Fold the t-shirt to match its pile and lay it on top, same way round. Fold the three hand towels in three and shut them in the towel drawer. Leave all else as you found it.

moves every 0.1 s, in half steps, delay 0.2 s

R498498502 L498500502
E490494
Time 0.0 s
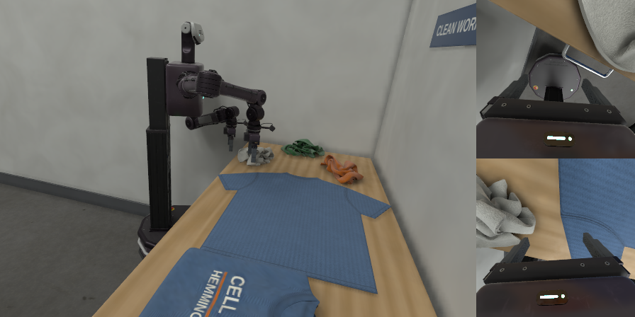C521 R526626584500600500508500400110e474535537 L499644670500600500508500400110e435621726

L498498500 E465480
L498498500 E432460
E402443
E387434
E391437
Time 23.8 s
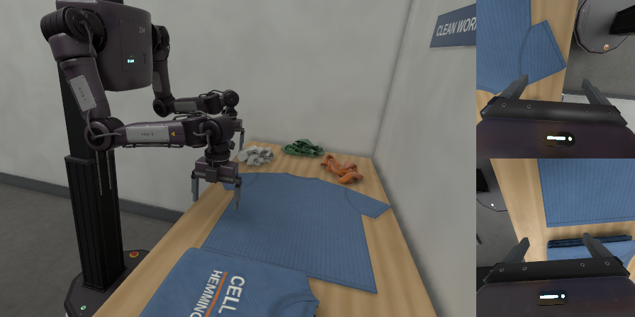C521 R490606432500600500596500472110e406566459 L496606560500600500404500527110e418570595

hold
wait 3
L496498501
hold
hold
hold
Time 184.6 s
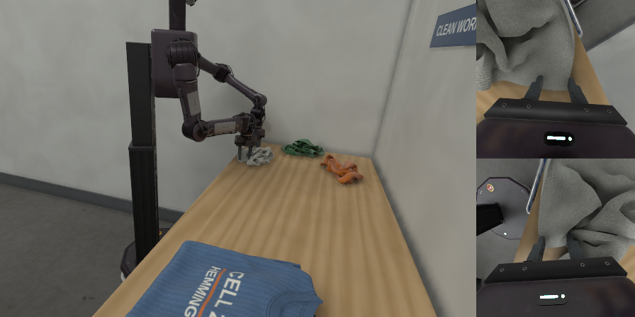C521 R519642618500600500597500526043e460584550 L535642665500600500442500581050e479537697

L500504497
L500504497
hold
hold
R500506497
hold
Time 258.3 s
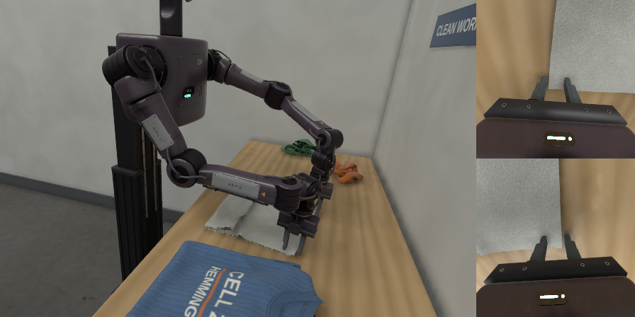C521 R550643432495600502589505454034e468582440 L578642489495600502408495539034e542542542

R498500501
R498502501 L496502502
L496504502
hold
R498502501 L496502502
L496504502
hold
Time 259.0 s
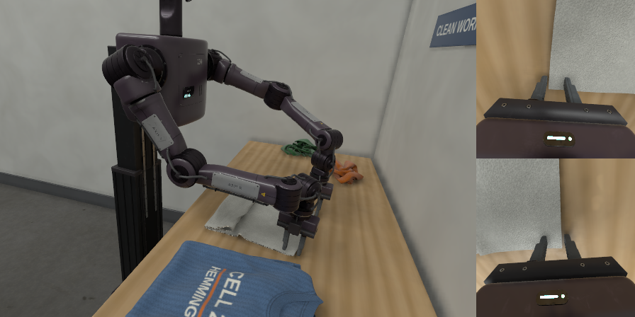C521 R550643432495600502589505454034e468582440 L578643489495600502408495539034e541542542

R496502502
hold
hold
R498502501500500500497 L496504502500500500497
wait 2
R498502501502500499497 L498504501499500498497
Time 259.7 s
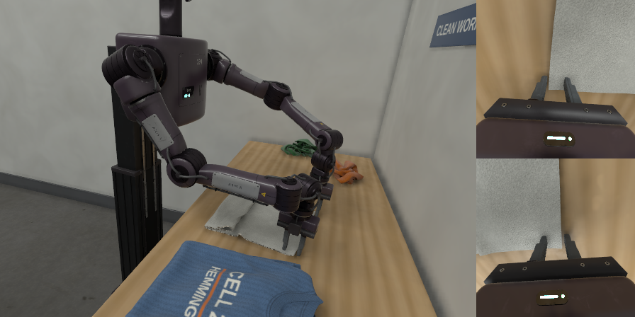C521 R550643432495600502589505454034e468581440 L578643489495600502408494539033e541543541

hold
R497502499500500500497 L498504501500498500497
R497504499
R498504501500500500497 L498504501499500498497
hold
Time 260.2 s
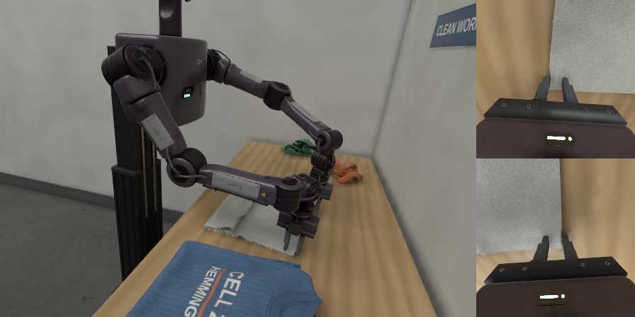C521 R550643432495600503589506454027e469581440 L578643489495600502408494538026e541543541

R497502499499500498497 L500504500499500498497
hold
R498504501500500500497 L500504500500500500497
hold
R496504500500500500497 L498504501499500498497
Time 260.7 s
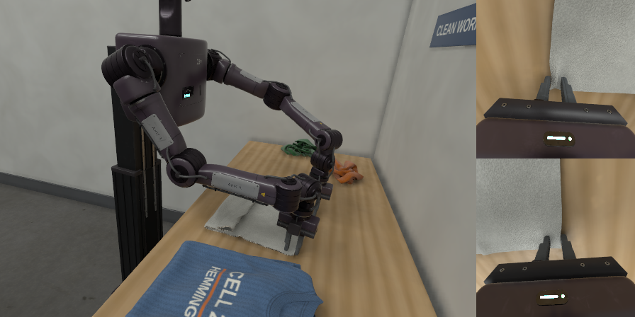C521 R550643432496600502589505454019e468581440 L578643489495600502408495539018e541543541

hold
R496504502500500500497 L499506503499498498497
L499504503
R496504500500500500497 L499504503502500499497
hold
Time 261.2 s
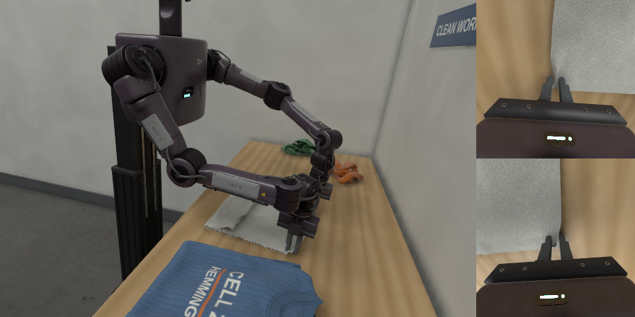C521 R550643432495600502588505454015e468581440 L578643489495600502408495538013e541543542

R497504499500500500497 L500504500500500500497
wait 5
R497502499
hold
R498504501500500500497
R498504501500500500508 L499504503
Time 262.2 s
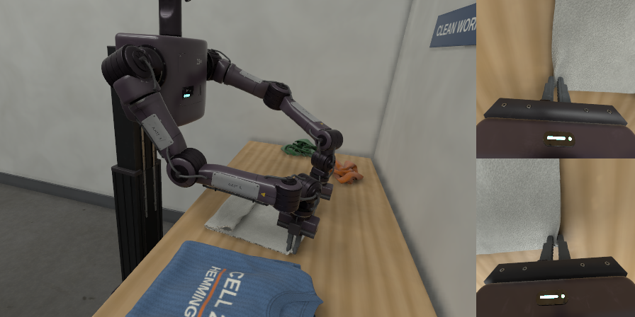C521 R550643432495600503588505454009e468581440 L578643489495600502408494539007e541543541

hold
hold
R496504500500500500497
hold
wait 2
R496504500500500500508
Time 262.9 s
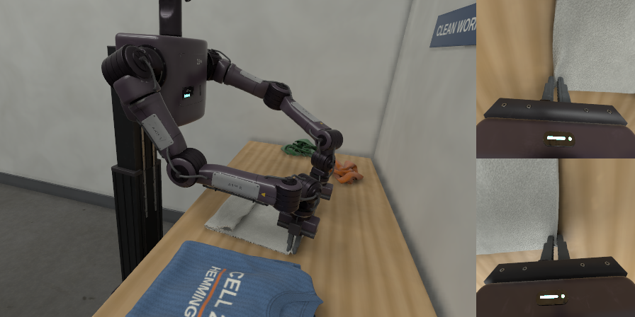C521 R550643432495600503588505454007e469581440 L578643489495600502408494539007e541543541

R496504502500500500497
hold
hold
R496504500500500500497
hold
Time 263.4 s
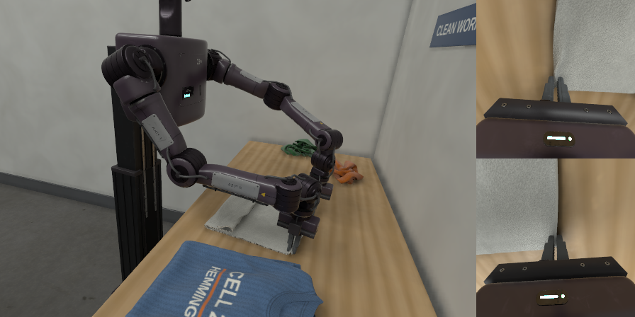C521 R550643432495600503588505454006e468581440 L578643489495600502408494539007e541543541

hold
hold
hold
R498504501500500500508
hold
hold
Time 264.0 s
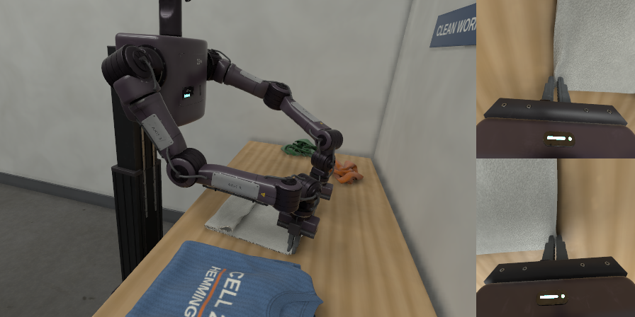C521 R550643432495600503588505453004e468581440 L578643489495600502408494539007e541543541

R496504500500500500492 L499504503499500498497
hold
hold
hold
hold
hold
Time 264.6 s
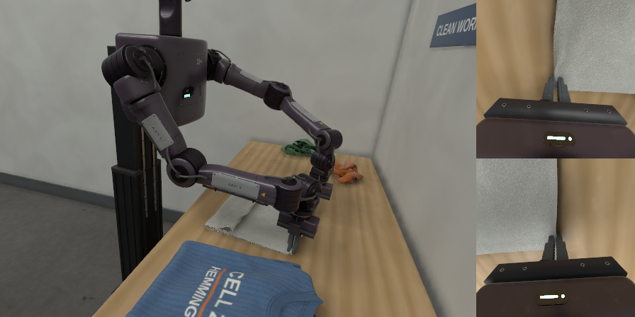C521 R550643432495600503588505453003e468581440 L578643489495600502408495539007e541543542

hold
R498502501 L499502503500500500497
R498492501e504486494 L499492503e497492488
R497476499e502470495 L501478502e497476488
R496460500e502458495 L498462501e498464490
R494450500e506454498 L494448502e500456494
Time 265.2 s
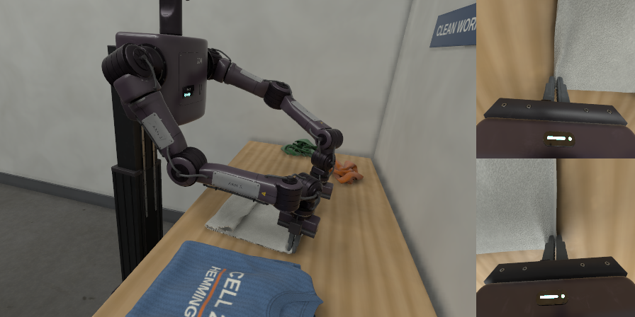C521 R550642432495600503588506453003e468580440 L578642489495600502408494539004e541542541

R496444502e506454500 L494442502e500454496
R498450501e507454497 L496450502e499458492
R498458501e506454493 L499458503e497462488
R497458499e506454493 L498458501e497460488
R497456499e506454493 L498456501e497458488
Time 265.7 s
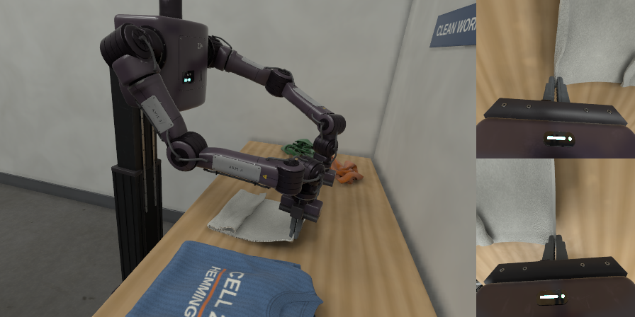C521 R550628432495600503588505453003e468569441 L578629489495600502408495539004e542530542

R498456501e507454495 L498456501e498460490
R496458502e506456493 L496458502e497462488
R496460502e506456493 L496460502e497462488
R498460501e506456493 L496460502e497462488
R497460499e506454493 L496460502e497462488
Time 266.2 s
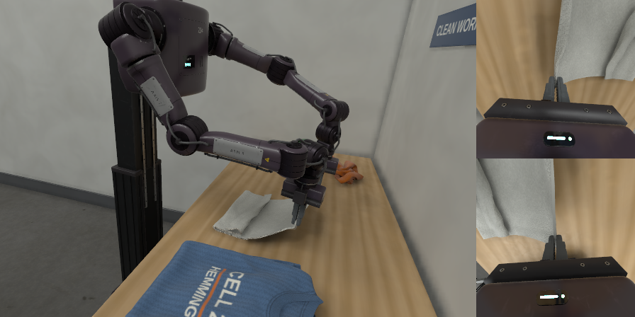C521 R550617432495600503588505453003e468558441 L578617489495600502408495539004e542518542

R497466499e506454489 L496466502e496464484
R496478502e505462487 L496478502e495474483
hold
R497496499
hold
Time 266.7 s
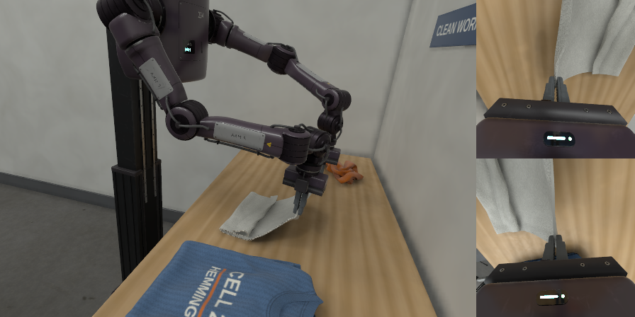C521 R550609432495600503588505453003e468547440 L578609489495600502408495539004e541508542

L498494501
hold
hold
hold
hold
Re497502503
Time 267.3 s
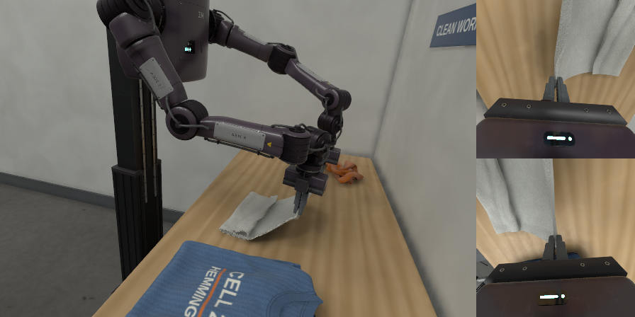C521 R550609432495600503588505453003e468547440 L578609489495600502408495539004e541508542

Re490508508
Re490508508
hold
Re493502505
hold
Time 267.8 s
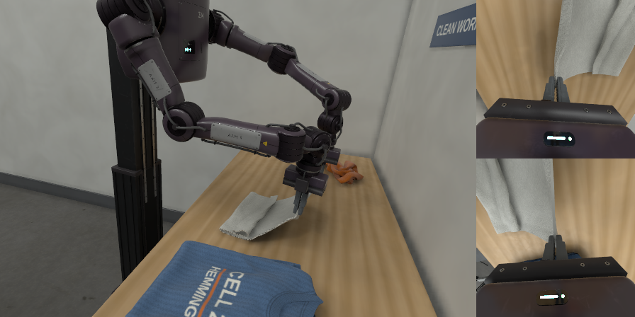C521 R550609432495600503588506453003e466549442 L578609489495600502408495539004e541508542

Re495502504
R497494499497500499500 L496494502501500497500
R498480501496498495500 L494480502500500494500
R500462500495496489500 L494462502496498491500
R501448502495496487500 L493446505495498487500
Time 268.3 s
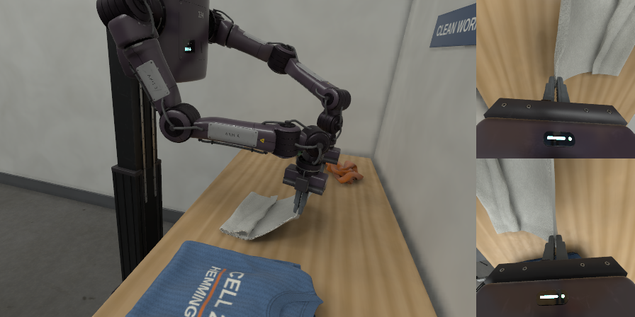C521 R550608432496600502588505454003e463550444 L578608489496600502408496539004e541508542

R501442502492496486500 L493438505493500483500
R503438501491496484500 L493436505493500483500
R503438501493496483500 L494436502493500483500
R506438498493494483500 L496438502493498483500
R506438498493494483500 L498438501493498483500
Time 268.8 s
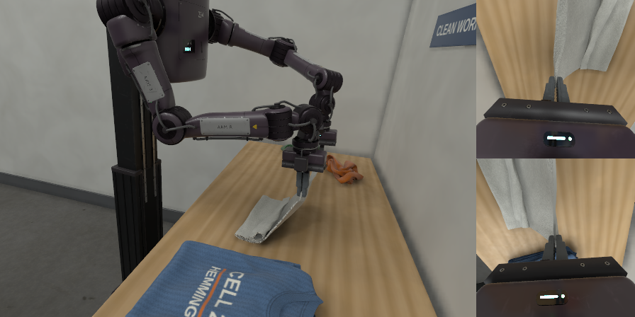C521 R551593432509599496590490457003e458553445 L577593490510599496408511538004e544502557

R504438500493496483500 L498436501493500483500
R503438501491496484500 L498436501493500483500
R504436498491496484500 L498436501493498483500
R504436500493494483500 L498436501493498483500
R506436500493494483500 L503434501495498483500e501466519
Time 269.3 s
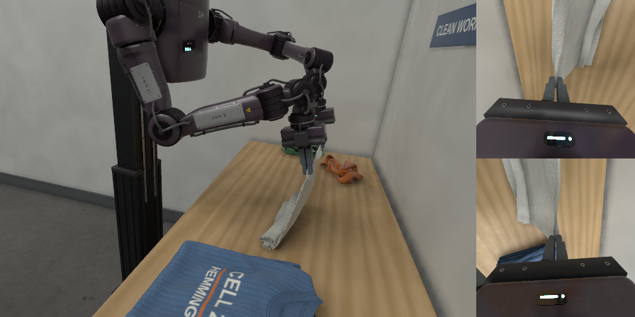C521 R553576432525596489589473463003e455554444 L577576491526596490411527536004e544496567

R506436500492496482500 L503434501495498483500e502454514
R506434500494498481500e505498485 L503432501495498483500e501450513
R508432499495496483500 L503432501495498483500e499450509
R511432500492496482500 L503432501492496482500e498452510
R511430500492498482500 L505430502492496482500e494450511
